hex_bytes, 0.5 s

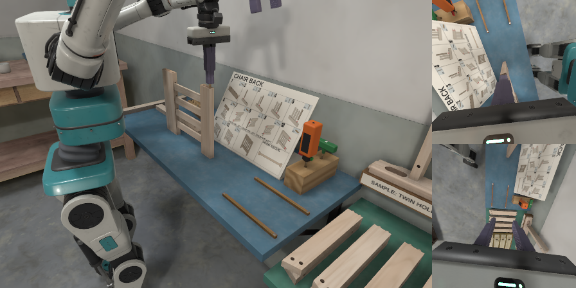R 106 22 650, 21 98 -6, 80 -14 58, 48. L -19 258 905, 2 100 0, -89 1 -46, 0. Base. Camera 563, 0 49 87, 100 -1 0

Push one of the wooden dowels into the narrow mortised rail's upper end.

800800800800800800A097817C3654800800800D7F800800800
